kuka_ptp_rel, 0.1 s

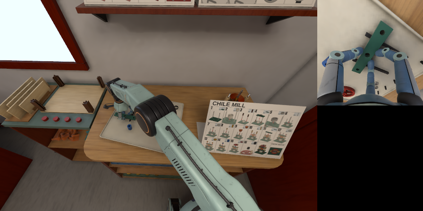R joints -41 67 44 -4 64 54, 509 459 22, 1 0 -100, 98 -19 1, 31, tips 0 -27 146, 17 13 144, -17 13 144. Torso joints 304. Base. Camera 46 214 701, 63 3 -77, 5 -100 0

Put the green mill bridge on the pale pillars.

PTP_REL {A1 0.03, A2 -0.18, A3 0.22, A4 0.00, A5 -0.05, A6 -0.02}
GRIP(15.7)
SET_middle({middle_x -1.1, middle_y -1.4, middle_z 0.1})
